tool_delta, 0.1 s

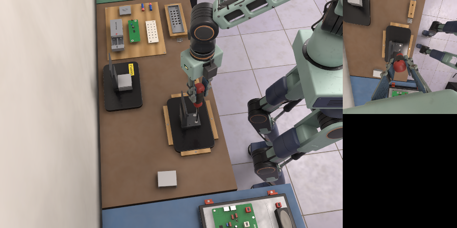R 66 807 572, 0 100 1, 85 -1 52, 31. Base. Camera 1809, -2 85 52, 100 2 0

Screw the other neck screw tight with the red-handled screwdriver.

R499499499500499444469 B500500500
